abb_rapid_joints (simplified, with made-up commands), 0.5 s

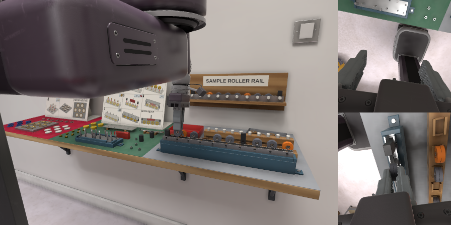R joints -17 60 20 78 6 33 -79, 432 -65 104, -20 0 -98, 98 0 -20, 12. L joints 13 8 23 124 0 25 -14, 331 254 310, 0 0 -100, 0 -100 0, 94. Torso joints 865. Base. Camera -197 -317 326, 88 40 -24, 41 -91 -4
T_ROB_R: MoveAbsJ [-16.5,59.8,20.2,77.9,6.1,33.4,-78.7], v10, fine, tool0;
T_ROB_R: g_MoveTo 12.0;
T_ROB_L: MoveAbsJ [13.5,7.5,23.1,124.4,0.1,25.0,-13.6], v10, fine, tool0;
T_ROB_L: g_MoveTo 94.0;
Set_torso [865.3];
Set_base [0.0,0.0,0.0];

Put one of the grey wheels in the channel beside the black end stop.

T_ROB_R: MoveAbsJ [-17.8,57.2,23.9,82.0,4.3,21.9,-76.5], v40, fine, tool0;
T_ROB_R: g_MoveTo 0.0;
T_ROB_L: MoveAbsJ [13.5,7.6,23.1,124.4,0.1,25.0,-13.6], v10, fine, tool0;
Set_base [0.0,0.1,0.0];
